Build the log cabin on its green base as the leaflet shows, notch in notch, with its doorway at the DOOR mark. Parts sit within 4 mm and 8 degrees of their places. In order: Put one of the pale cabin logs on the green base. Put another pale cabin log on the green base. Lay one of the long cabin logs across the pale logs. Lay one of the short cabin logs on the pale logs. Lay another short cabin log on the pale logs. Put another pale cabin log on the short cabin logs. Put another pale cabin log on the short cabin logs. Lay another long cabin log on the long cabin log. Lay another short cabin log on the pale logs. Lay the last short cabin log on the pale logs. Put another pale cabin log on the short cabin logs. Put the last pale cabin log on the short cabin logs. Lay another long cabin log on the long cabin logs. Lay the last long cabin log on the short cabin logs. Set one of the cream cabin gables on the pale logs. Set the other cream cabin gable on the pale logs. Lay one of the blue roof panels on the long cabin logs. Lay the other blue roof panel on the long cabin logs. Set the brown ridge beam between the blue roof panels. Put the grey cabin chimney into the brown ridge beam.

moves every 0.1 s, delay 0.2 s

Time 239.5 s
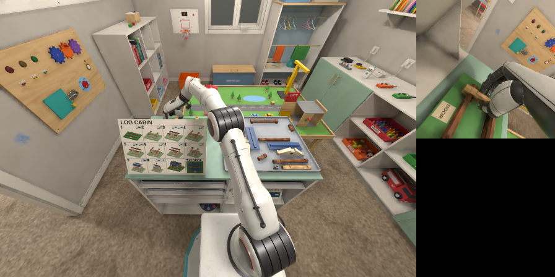C548 R446652426499600500400499502019t521546676i534585678m509586678r486561580l469559572e514570334 E500548

Rt500503499i500498499m500498499
Rt500499500i500501500m500501500
Rt500499500
Rt500499500i500502500m500502500
Rt500498500i500503500m500503500
R501499499t500496500i500504500m500504500
Rt500497500i500504500m500504500r500499502l500499502
Rt500499500r500500505
Rr500499506l501497507
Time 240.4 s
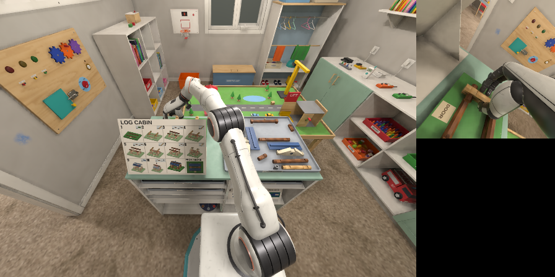C548 R447652426499600500400499502027t521542676i534590678m509590678r486561580l469559572e514570334 E500548

Rr500499504l501498505
Rr500496506
Rr500497505l500500502
Rr500498505l500500502
